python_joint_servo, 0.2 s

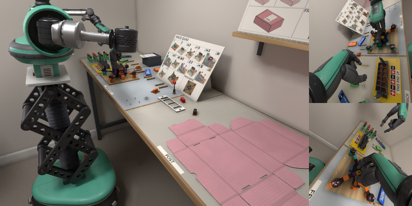R joints 87 31 -96 113 85 -47 -8, 359 75 93, 1 0 -100, 4 100 0, 21, tips 15 29 124, 23 64 125, 6 65 125, -10 41 65, -22 40 59. L joints 72 102 -67 118 117 -58 -41, 384 353 185, 0 0 -100, -64 77 -1, 21, tips 15 -22 125, 15 -72 125, 6 -44 75, -10 -40 66, -21 -39 60. Torso joints 294. Base. Camera 2 -1163 494, 40 79 -47, 89 -46 -1
right.servo_j([1.523, 0.549, -1.672, 1.967, 1.481, -0.817, -0.133])
right.gripper.move(0.021)
right.move_thumb(0.015, 0.029, 0.124)
right.move_index(0.023, 0.064, 0.125)
right.move_middle(0.006, 0.065, 0.125)
right.move_ring(-0.010, 0.041, 0.065)
right.move_little(-0.022, 0.040, 0.059)
left.servo_j([1.248, 1.775, -1.174, 2.060, 2.046, -1.010, -0.708])
left.gripper.move(0.021)
left.move_thumb(0.015, -0.022, 0.125)
left.move_index(0.015, -0.072, 0.125)
left.move_middle(0.006, -0.044, 0.075)
left.move_ring(-0.010, -0.040, 0.066)
left.move_little(-0.021, -0.039, 0.060)
torso.move(0.294)
base.move(0.000, 0.000, 0.000)

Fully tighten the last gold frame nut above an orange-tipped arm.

right.servo_j([1.490, 0.516, -1.628, 1.876, 1.679, -0.890, -0.488])
right.move_ring(-0.010, 0.040, 0.066)
right.move_little(-0.022, 0.039, 0.059)
left.move_thumb(0.016, -0.022, 0.125)
left.move_middle(0.005, -0.044, 0.075)
left.move_ring(-0.010, -0.040, 0.067)
